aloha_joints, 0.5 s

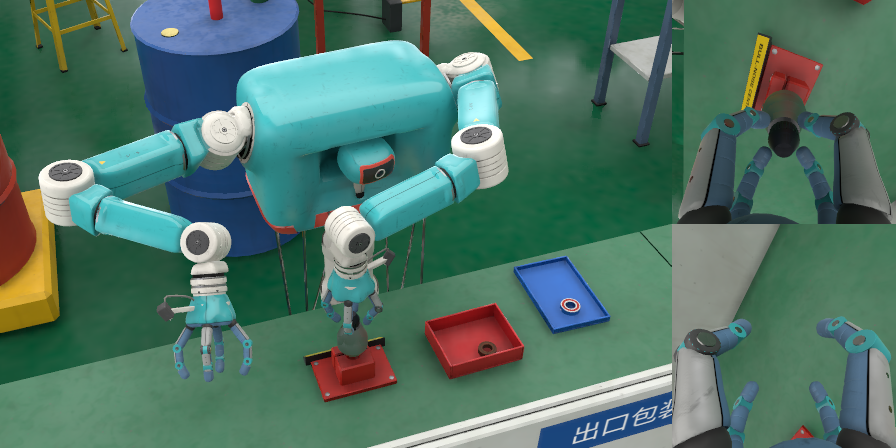R joints 55 88 -52 125 -125 72 78, 492 -405 232, 64 -17 -75, -70 26 -66, 84, tips 0 -49 123, 49 0 123, 0 48 123, -48 0 123. L joints 102 2 -83 65 -79 81 144, 399 -129 163, 0 0 -100, 47 88 -1, 40, tips 0 27 123, 27 0 123, 0 -27 123, -27 0 123. Torso joints 500. Base. Camera 1435 -474 1304, -73 23 -64, 32 95 -4
[1.774, 0.029, -1.445, 1.129, -1.385, 1.415, 2.507, 0.32, 0.000, 0.027, 0.123, 0.027, 0.000, 0.123, 0.000, -0.027, 0.123, -0.027, 0.000, 0.123, 0.963, 1.544, -0.901, 2.188, -2.184, 1.249, 1.354, 0.66, 0.000, -0.049, 0.123, 0.049, 0.000, 0.123, 0.000, 0.048, 0.123, -0.048, 0.000, 0.123, 0.500, 0.000, 0.000, 0.000]

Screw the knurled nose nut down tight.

[1.779, 0.031, -1.448, 1.133, -1.380, 1.412, 2.902, 0.32, 0.000, 0.027, 0.123, 0.027, 0.000, 0.123, 0.000, -0.027, 0.123, -0.028, 0.000, 0.123, 0.965, 1.545, -0.900, 2.188, -2.180, 1.249, 1.353, 0.66, 0.000, -0.049, 0.123, 0.049, 0.000, 0.124, 0.000, 0.049, 0.124, -0.049, 0.000, 0.123, 0.499, 0.000, 0.000, 0.000]
